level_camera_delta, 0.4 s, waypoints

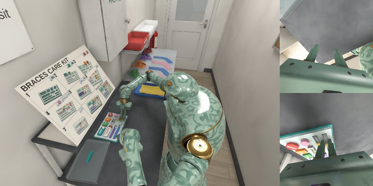R -129 851 819, -9 91 -41, 97 -1 -24, 11. L -40 764 412, 2 100 2, 85 -2 53, 50. Base. Camera 887, 0 60 80, 100 0 0

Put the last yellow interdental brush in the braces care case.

R500506500500500500498 L500500500 B500500500
